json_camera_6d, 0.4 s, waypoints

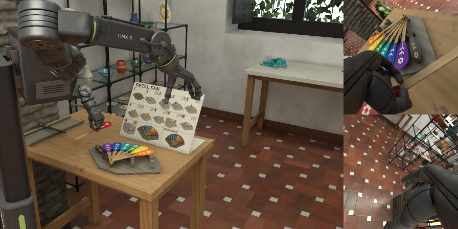R 26 -48 1077, -2 93 36, 85 -17 50, 81, tips 13 -10 103, 18 89 104, 3 90 105, -11 90 102, -24 88 86. L -382 82 1788, -4 93 37, -73 -28 62, 4, tips 15 -27 90, 16 -49 92, 6 -38 53, -8 -36 47, -18 -35 42. Base. Camera 1639, 2 -93 -36
{"right": {"position": [0.026, -0.048, 1.077], "rotation": [-0.531, -0.313, 0.787, 0.847, -0.174, 0.502], "gripper": 0.081, "thumb": [0.013, -0.010, 0.103], "index": [0.018, 0.089, 0.104], "middle": [0.003, 0.090, 0.105], "ring": [-0.011, 0.090, 0.102], "little": [-0.024, 0.088, 0.086]}, "left": {"position": [-0.382, 0.082, 1.788], "rotation": [-0.679, 0.245, -0.693, -0.733, -0.279, 0.620], "gripper": 0.004, "thumb": [0.015, -0.027, 0.090], "index": [0.016, -0.049, 0.092], "middle": [0.006, -0.038, 0.053], "ring": [-0.008, -0.036, 0.047], "little": [-0.018, -0.035, 0.042]}, "base": [0.000, 0.000, 0.000]}

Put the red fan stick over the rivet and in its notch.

{"right": {"position": [0.026, -0.048, 1.076], "rotation": [-0.531, -0.315, 0.786, 0.847, -0.173, 0.503], "gripper": 0.081, "thumb": [0.013, -0.010, 0.103], "index": [0.018, 0.089, 0.104], "middle": [0.003, 0.090, 0.105], "ring": [-0.011, 0.090, 0.102], "little": [-0.024, 0.088, 0.086]}, "left": {"position": [-0.254, 0.128, 1.672], "rotation": [-0.937, 0.085, -0.339, -0.346, -0.356, 0.868], "gripper": 0.000, "thumb": [0.015, -0.032, 0.088], "index": [0.016, -0.044, 0.090], "middle": [0.006, -0.037, 0.053], "ring": [-0.008, -0.036, 0.047], "little": [-0.018, -0.035, 0.042]}, "base": [0.000, 0.000, 0.000]}
